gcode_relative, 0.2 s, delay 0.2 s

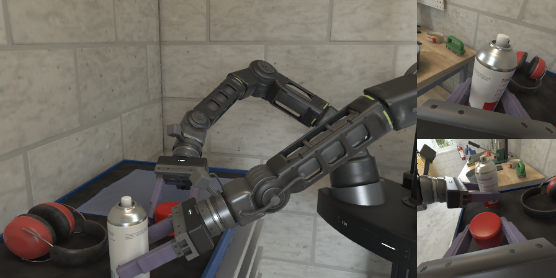R 684 -84 58, 54 65 -53, 77 -64 0, 64. L 804 10 51, 85 -32 -43, -35 -94 0, 65. Camera 963 579 408, -47 -85 -25, -87 49 0

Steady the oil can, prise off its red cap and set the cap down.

T1 G91 G1 X-0.2 Y-0.7 Z-9.8 A0.1 B0.1 C0.5 S49.7
T2 G91 G1 X0.0 Y0.2 Z0.0 A0.0 B0.0 C0.0 S49.7
